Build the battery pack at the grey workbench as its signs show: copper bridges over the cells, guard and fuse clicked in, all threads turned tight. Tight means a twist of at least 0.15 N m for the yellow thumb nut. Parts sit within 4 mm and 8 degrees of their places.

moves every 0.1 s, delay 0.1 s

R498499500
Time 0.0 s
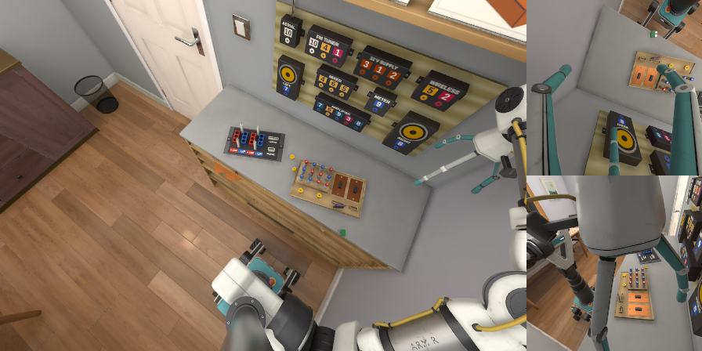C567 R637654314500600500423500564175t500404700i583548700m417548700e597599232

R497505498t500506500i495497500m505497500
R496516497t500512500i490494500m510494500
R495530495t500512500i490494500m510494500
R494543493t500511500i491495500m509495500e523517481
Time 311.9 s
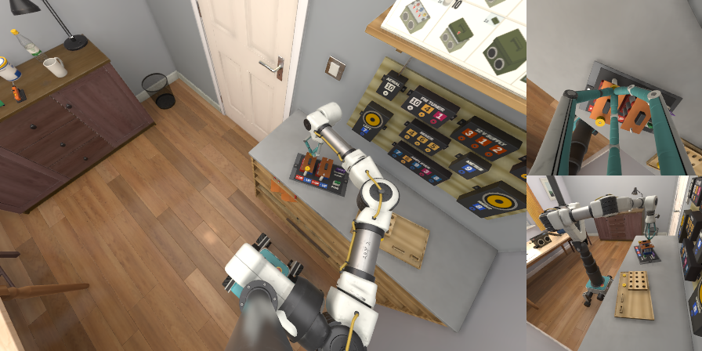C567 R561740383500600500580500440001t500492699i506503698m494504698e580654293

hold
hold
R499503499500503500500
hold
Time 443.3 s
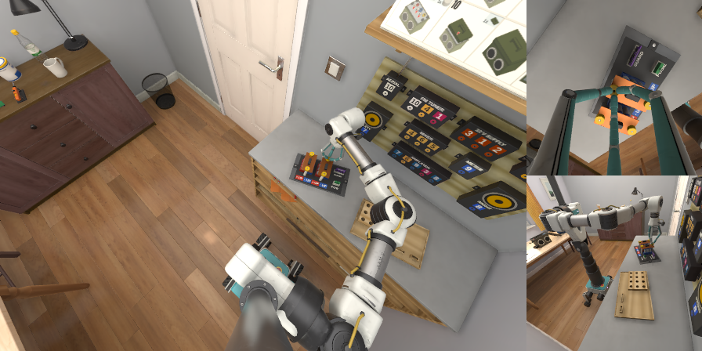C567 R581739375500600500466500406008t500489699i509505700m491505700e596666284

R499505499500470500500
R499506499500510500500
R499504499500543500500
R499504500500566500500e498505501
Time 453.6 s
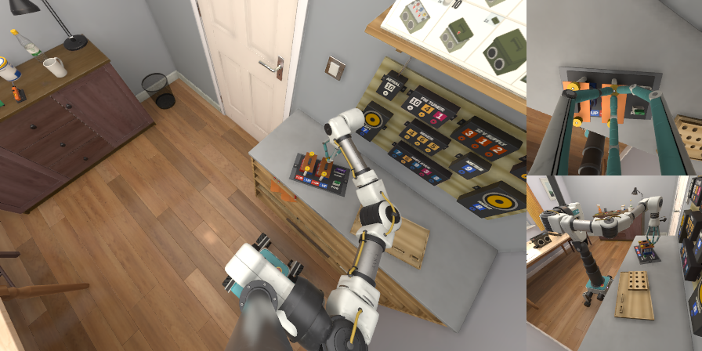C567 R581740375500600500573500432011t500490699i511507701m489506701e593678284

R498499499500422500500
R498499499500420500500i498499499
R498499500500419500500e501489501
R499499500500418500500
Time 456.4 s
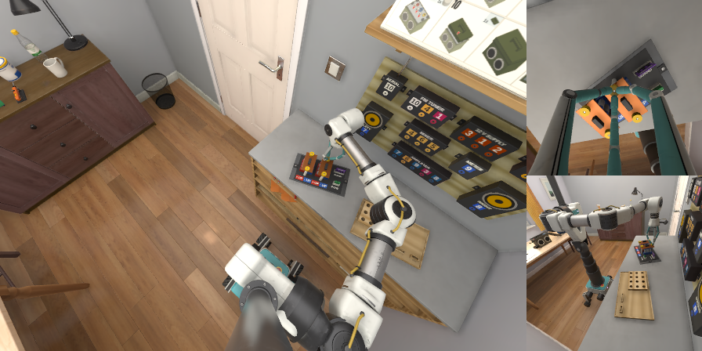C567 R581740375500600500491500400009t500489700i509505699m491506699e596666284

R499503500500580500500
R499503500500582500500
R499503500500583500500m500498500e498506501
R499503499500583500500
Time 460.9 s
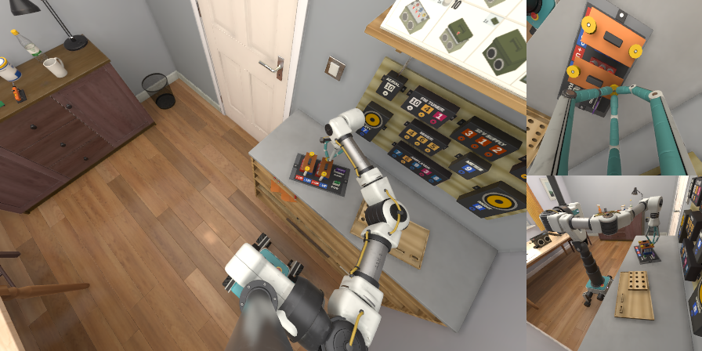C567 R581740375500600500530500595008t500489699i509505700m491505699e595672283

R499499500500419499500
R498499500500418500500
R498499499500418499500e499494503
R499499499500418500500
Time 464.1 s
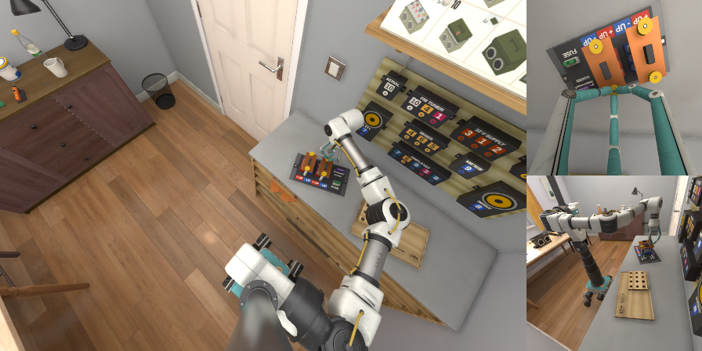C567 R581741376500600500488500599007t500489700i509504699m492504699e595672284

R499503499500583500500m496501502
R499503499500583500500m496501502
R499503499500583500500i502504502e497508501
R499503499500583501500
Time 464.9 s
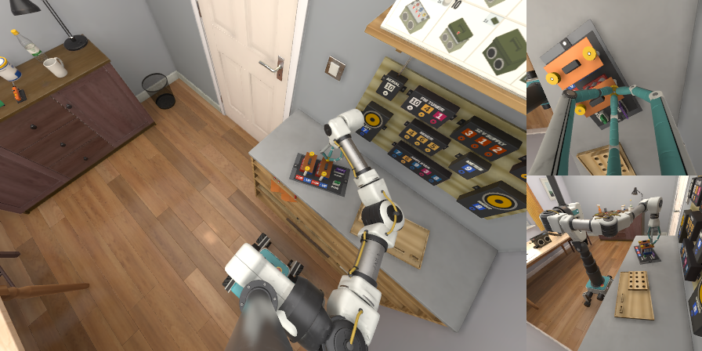C567 R581741375500600500600500504008t500490700i508506699m491505699e594676284

R499503499500583500500
R499503499500568500500i504503502
R499503499500544500500i504502502m495501502
hold
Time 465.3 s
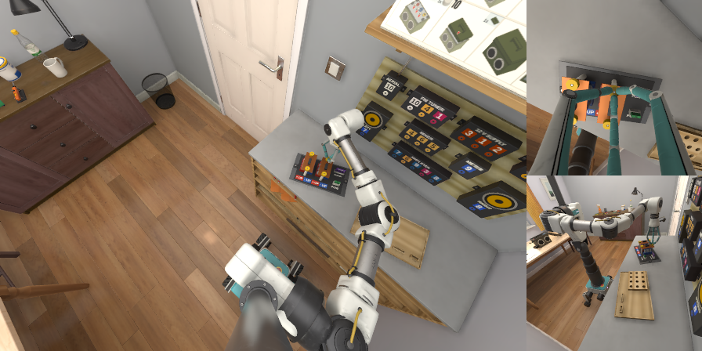C567 R581741375500600500569500427008t500489700i508506699m491505699e592680284

hold
Ri504502502
Ri504502502
hold
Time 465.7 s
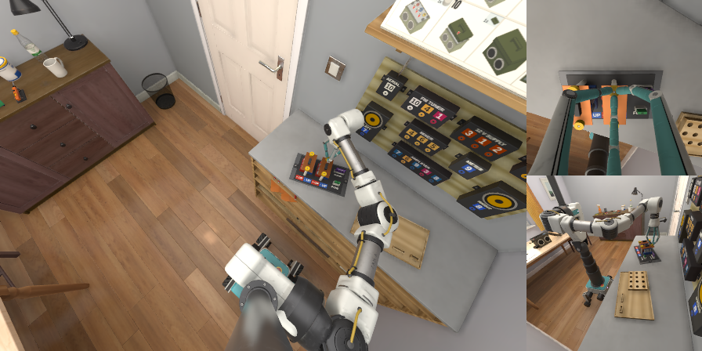C567 R581741375501600501563500423008t500489700i509506700m490505699e592680284

R498501499i505502502m496501502
R498498499
R498496499499486500500
R499496499499464500500i503501501e502491500
R499497499500443500500i498499499m498501501e504490500
R499498499500431500500i497498498m502500499
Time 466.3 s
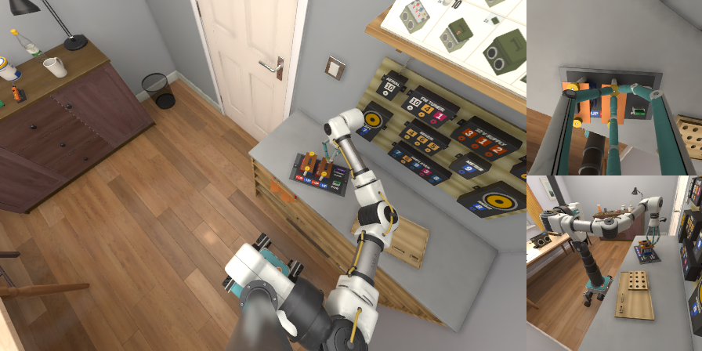C567 R581740375500600500578499437014t500490700i513507701m487506701e592678284

R499498500500425500500i497498499m504499499
R498499500500423500500m503499499e502489502
R498499500500423500500m502499499
R498499500500423500500m501500499
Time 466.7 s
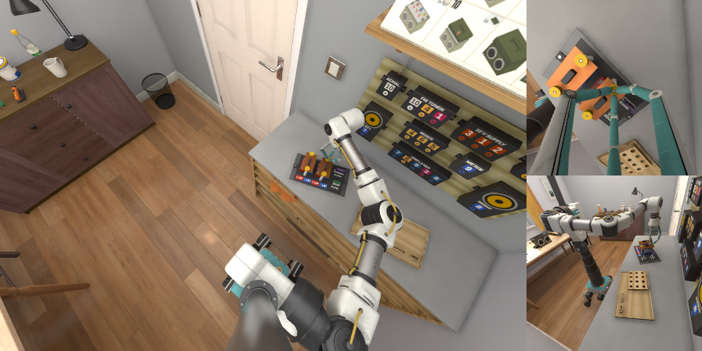C567 R581740375500600500599500512009t500490700i510505700m490505700e594675284

R499499499500423500500
R499499499499422500500e500492501
R499499499499422500500
R499498500500422500500
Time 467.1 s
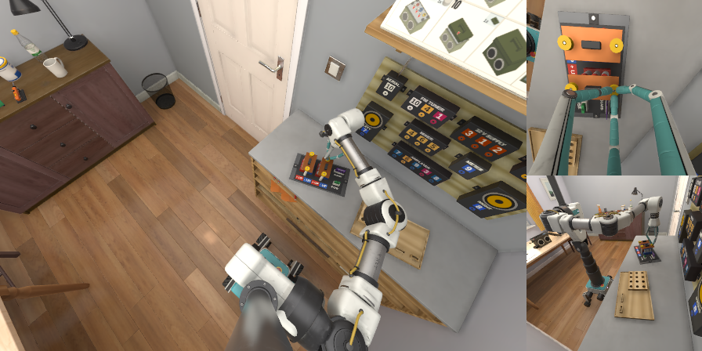C567 R581740375500600500566500575008t500490700i509505700m491505699e594674283

R498499500500422500500e501491501
R498499499500423500500
R499499499500423500500
R499498500500423500500
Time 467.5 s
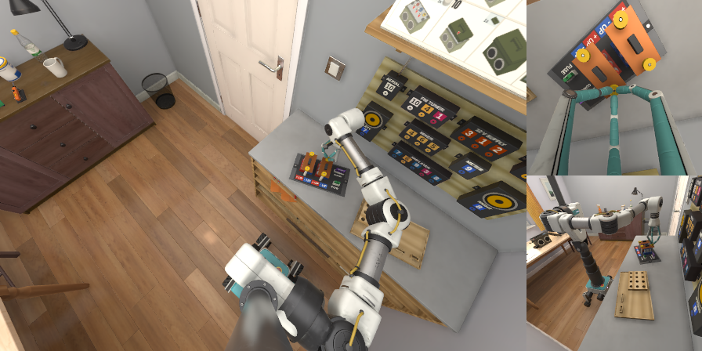C567 R581740375500600500488500599008t500490700i509505700m491505699e595671283

R499499500500422500500e499493502
R499499500500422500500
R498499499500422500500
R498499499500423500500
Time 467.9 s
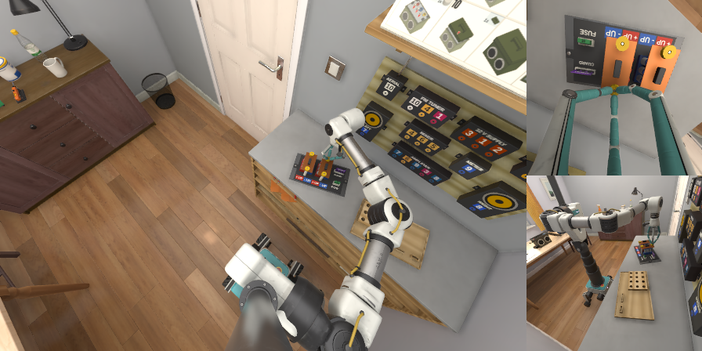C567 R581740375500600500418500557008t500490700i509505700m491505699e595669283

R499499499500423499500e499495501
R499499500500422499500
R498499500500422499500
R498499500500422500500
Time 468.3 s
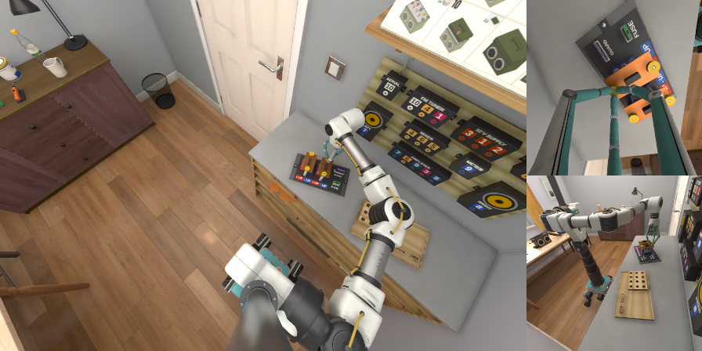C567 R581740375500600500403500478008t500490700i509505700m491505699e596668283

R498499499500422500500e499497502
R499499499500423500500
R499501499500437500500
R499505500500460500500
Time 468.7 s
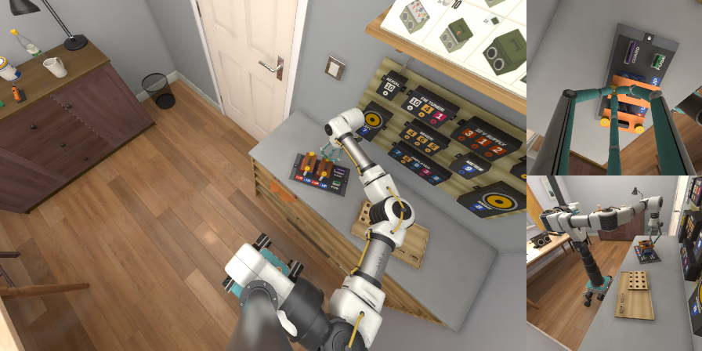C567 R581740375500600500461500408008t500490700i509505700m491505699e596667283

R498506500500495500500
R498504500500530500500e498502501
R498504500500555500500e498503501
R498503500500570500500e498503501
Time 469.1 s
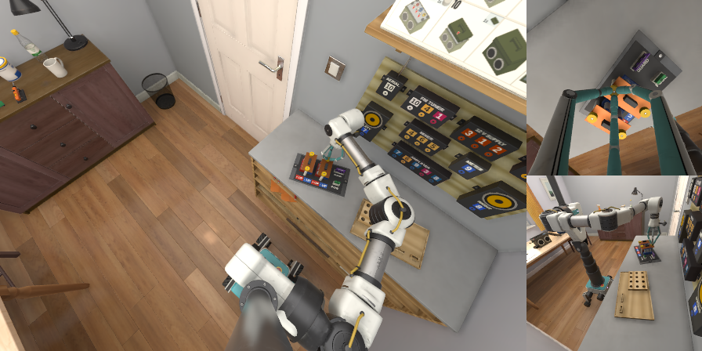C567 R581741375500600500472500404008t500490700i510505700m491505699e596667284

R498503500500576500500i499500500
R498503500500578500500
R498503500500579500500t500499500
R499503500500579500500e499505499
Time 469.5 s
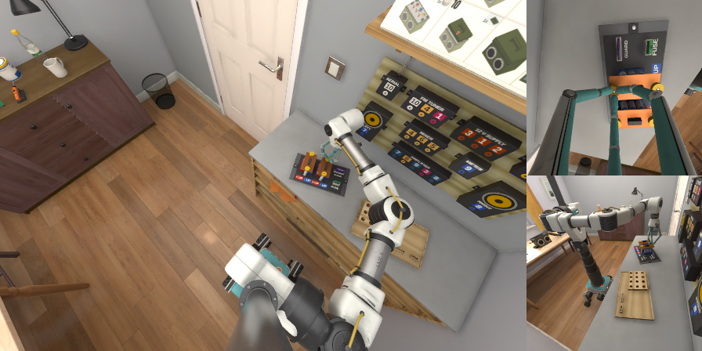C567 R581741375500600500409500459008t500490699i510505699m491506699e595669284

R499503500500579500500
R499503500500579500500
R499503500500579500500m499500501
R499503500500579500500i498501500
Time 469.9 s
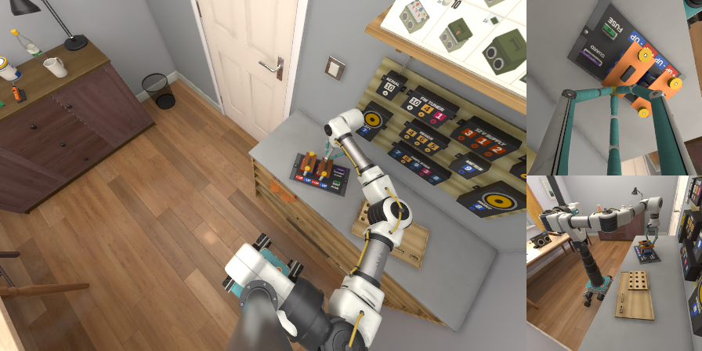C567 R581741375500600500405500531008t500489699i510505699m491505699e595669284

R499503499500579500500e499507500
R499503499500579500500
R499503499500579500500i499502501
R499503499500579500500m497498501
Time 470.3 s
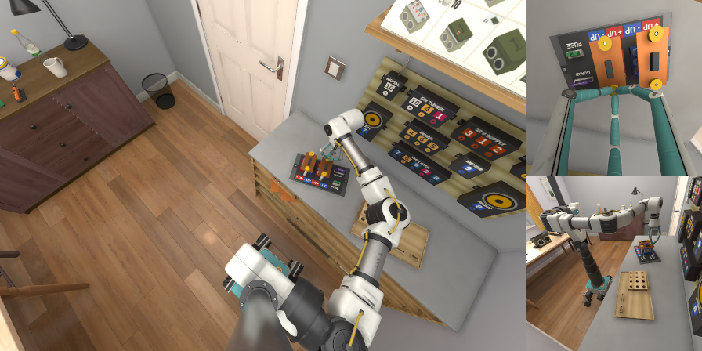C567 R581741375500600500469500595007t500490699i508505699m493507699e595672284

R499503499500579500500i500502501m496498501e497508501
R499503499500579500500m496497501
R499503499500580500500i501503501m496498501
R499503499500580500500t500499501i502503501m496498501e497509501
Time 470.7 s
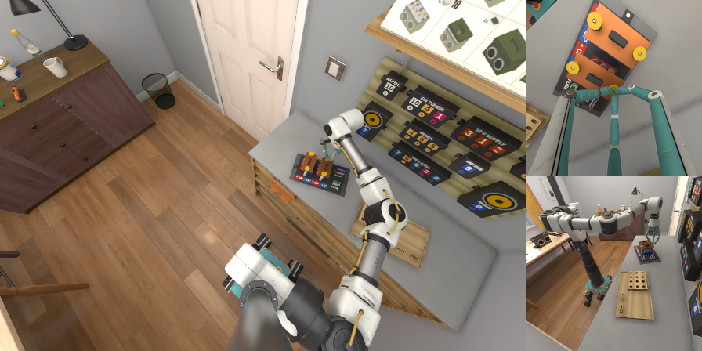C567 R581741376500600500540500591006t500490699i508504699m492505699e594673284

R498503498499579500500m495497501
R498503499500579500500
R498504499500579500500
R498504499500579500500m497500501e495511500
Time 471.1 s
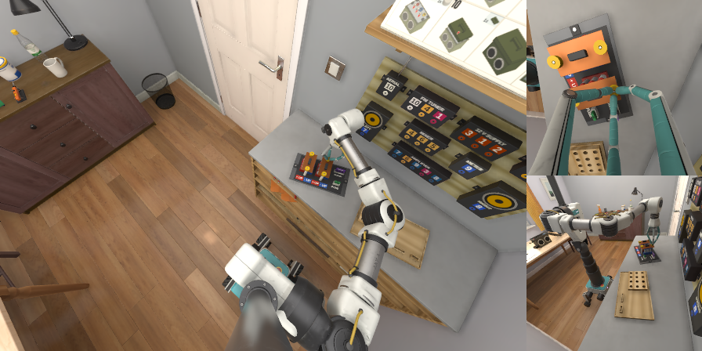C567 R581741375500600500595500531008t500490700i509505699m490504699e593676284

R498504499500579500500i501502501e495510501
R498504499500579500500e495510501
R498504499500565500500i501503501
R498504499500542500500i501503501m497500501
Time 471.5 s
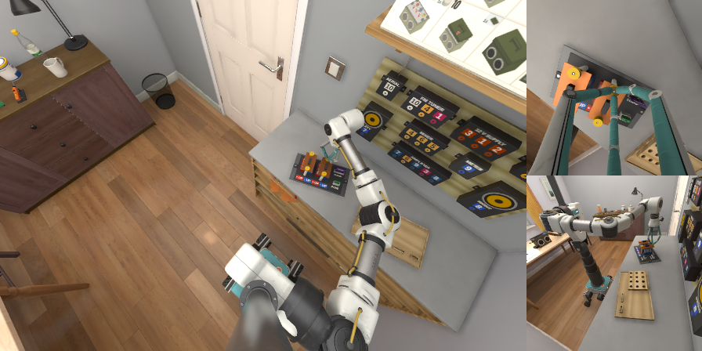C567 R581741375500600500586500450008t500490700i509505699m490505699e592679284

Rm497499501
Rt500501499i501504501
hold
Ri501504501
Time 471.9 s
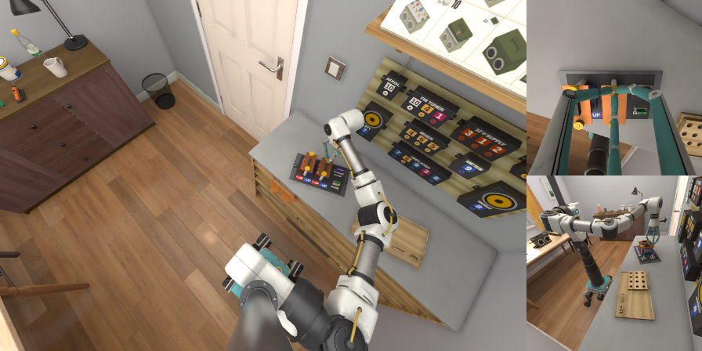C567 R581741375500600500563500423009t500489700i509505699m491506699e592680284

Ri501504501
R498501499m497498502
R498498499t500499500i502504501m496499502
R498496500499487500500t500493500i508507501m490503501
R498497500500465500500t500490500i510505500m486506501
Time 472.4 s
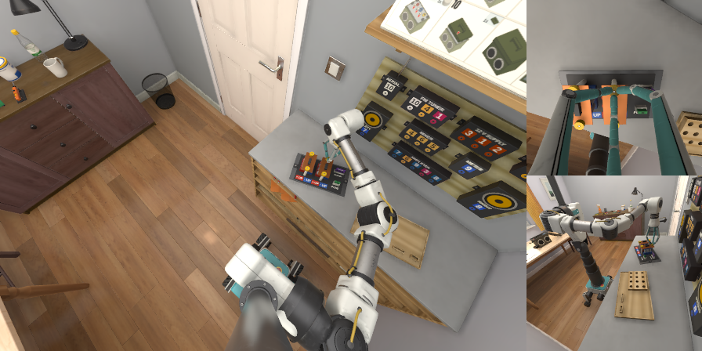C567 R581741375500600500563500423011t500489699i511509700m490504700e592680284

R498497499500444500500i506501499m489507500
R499498499500431500500m499503499e505488499
R499498499500426500500m503501499
R499498500500424500500
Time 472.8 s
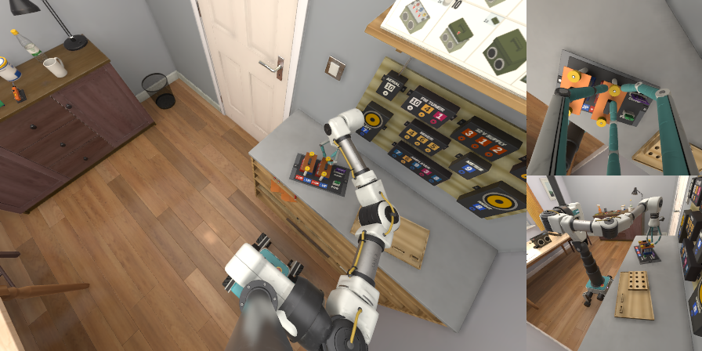C567 R581740375500600500592500460031t500480699i518511699m478511700e592678284

R498499500500424500500
R499499500500424500500m501499500
R499501500500438500500e501493501
R499506499500460500500
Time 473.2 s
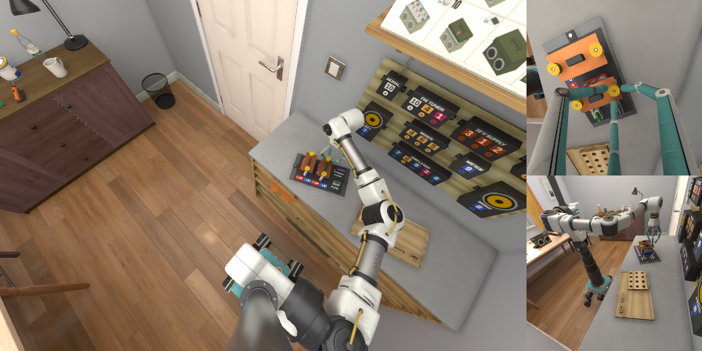C567 R581740375500600500587500549029t500479699i518511699m481511700e594675283

R499509499
R498510499m501500500
R499507499t500504500i496497500m505498500
R499504499
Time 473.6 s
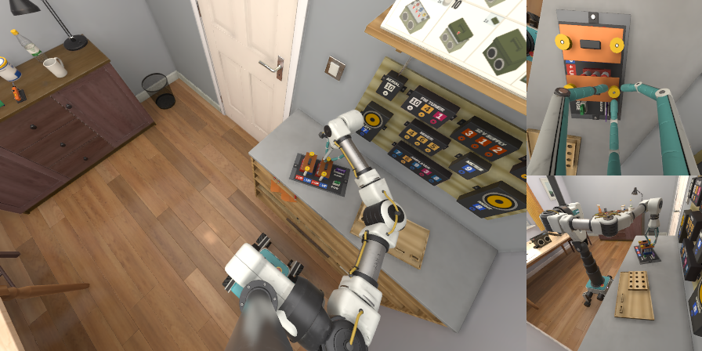C567 R581743375500600500573500569029t500479699i518511699m482510700e594675283

Rt500504500i496498500m504497500
Rt500504500i496498500m501499500
Rt500501500i498499499m503498499
Rt500508497i488493495m513493495
Rt500515494i480488491m521488491
Rt500514495i482490493m518490493
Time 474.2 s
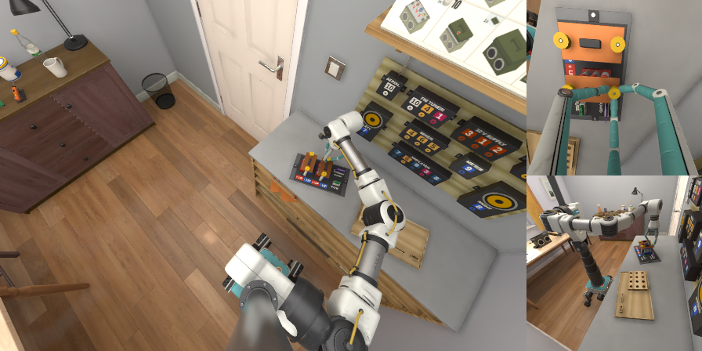C567 R581744375500600500573500569018t500485699i514508699m487507699e594676283

R498499500500505500500t500513496
R498500500500514500500t500512496
R498500500500522500500
R498500500500528500500
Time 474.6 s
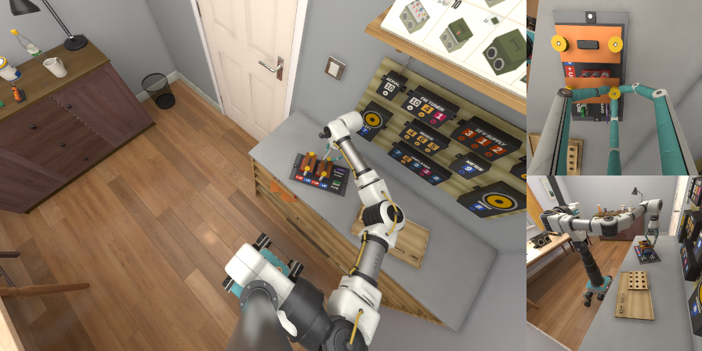C567 R581744375500600500578500563017t500485699i514507699m488508699e594676283

R498500501500532500500t500514495i479489492m519488492
R498500501500534500500t500516494i476488490m521486490
R498500501500534500500t500519493i473488489m523485489e497502502
R498500501500534500500
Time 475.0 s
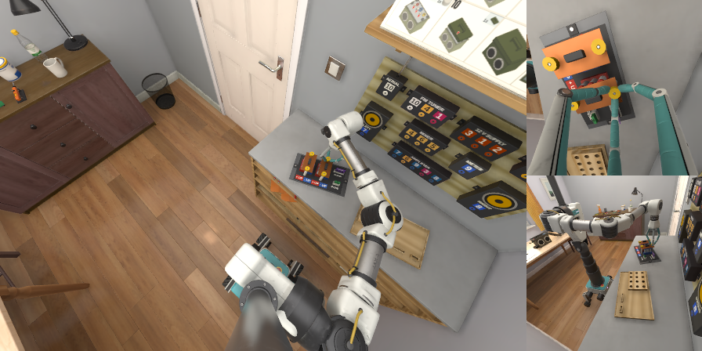C567 R581744375500600500594500534017t500485698i515506699m489508699e593678284

R498500501500534499500
R499500501500534499500m522484490
R499500501500535500500
R499500500500535500500i472491489m521481490
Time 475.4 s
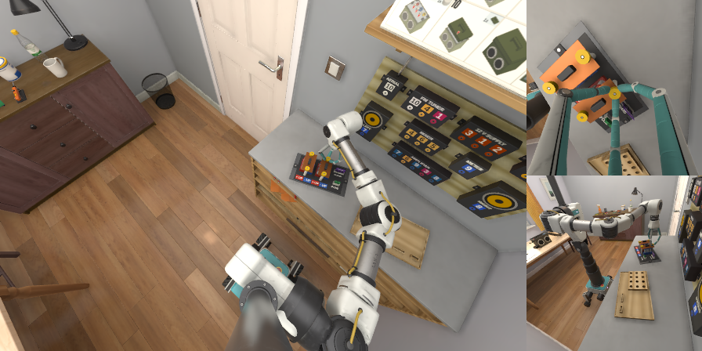C567 R581744375500600500600500493017t500485698i515504699m490510699e592679284

R499500500500528500500
R499499501500518500500i470496489m518478490
hold
Ri469497489m517476490
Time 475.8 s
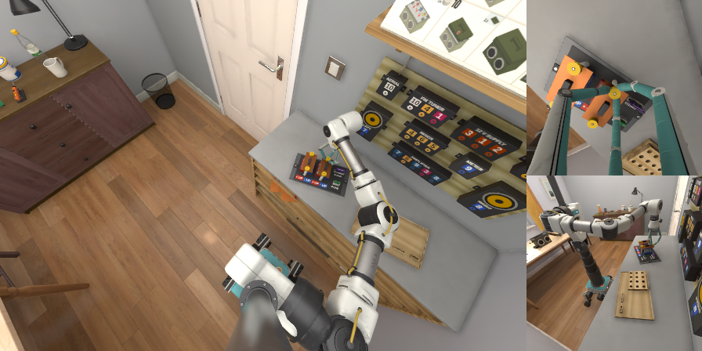C567 R581744375500600500595500469017t500486698i515503699m491511699e592680284

hold
R499500500i468498489m517475489
Rt501517494i471495489m518478489
Rt500508498i486498496m509489496
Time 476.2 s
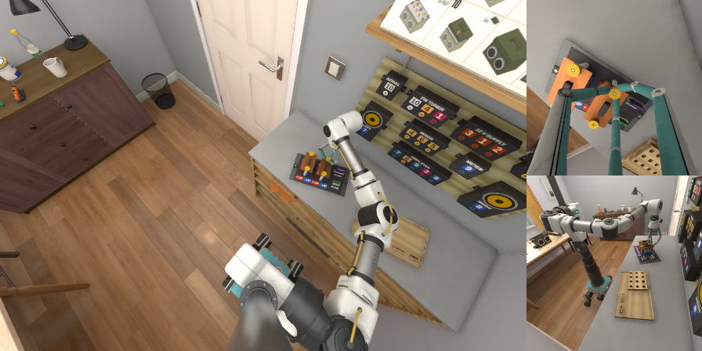C567 R581744375500600500595500469017t500486698i515504699m490510699e592680284

Rt500500499i500499500m500501500
Rt500499500i501500500m499501500
Rt500499500i501501500m499500500
Rt500498500i501502500m498500500
Rt500497500i503502500m497501500
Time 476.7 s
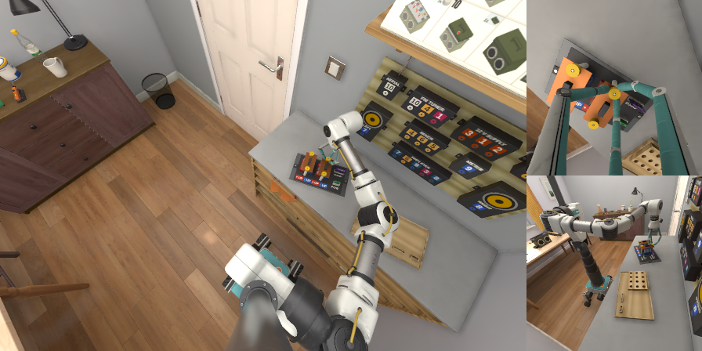C567 R581744375500600500595500468021t500483698i517504699m488512699e592680284

Rt500494500i504505500m492501500
Rt500496501i503505500m493500500
Rt500497501i501504500
Ri500503501
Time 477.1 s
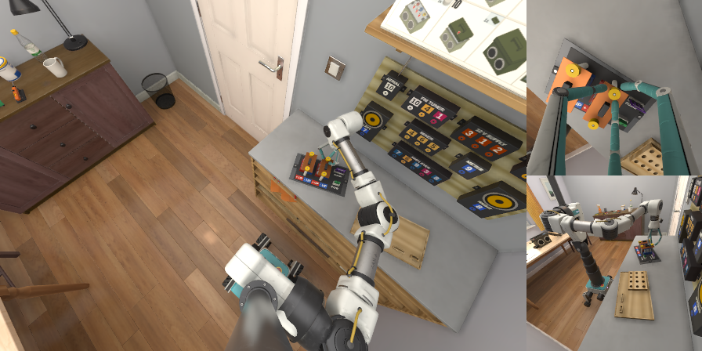C567 R581744375500600500595500468033t500477699i521510699m480513699e592680283

R499498500500496499500m499499500
R499496500500491499500e500494501
R499496500500478500500e501492501
R499497500500463500500e502490500
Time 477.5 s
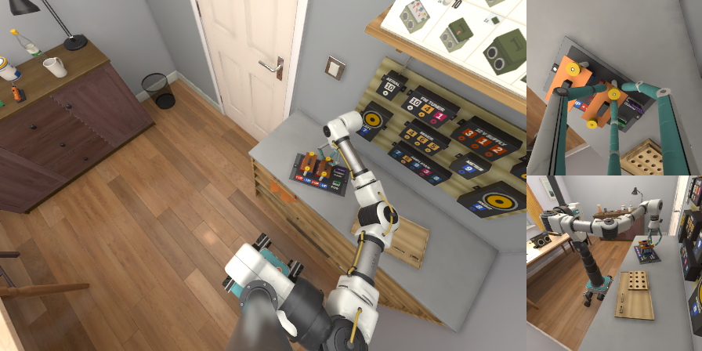C567 R581744375500600500597500477034t500477699i521512700m480512699e592679284

R499498500500451500500
R499499500500444500500i499499499
R498499499500441500500t500501500i498499499m501499500
R498500499500440500500t500506498i491495497m508495498
